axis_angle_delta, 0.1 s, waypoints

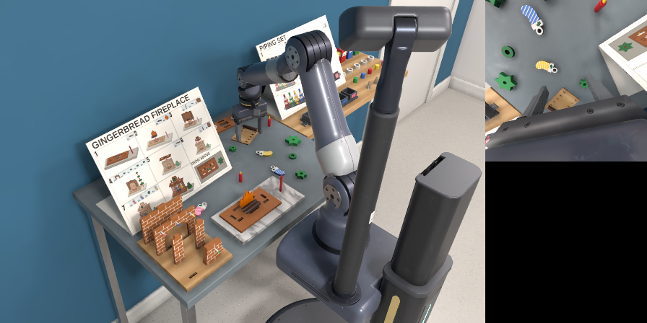R 538 -112 91, -1 0 -100, 24 97 0, 76. Base. Camera -394 841 1060, 55 -54 -63, -70 -71 0

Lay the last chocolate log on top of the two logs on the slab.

position: 4.0 -4.0 -1.3; rotation: 0.00 -0.01 -1.00 22.6
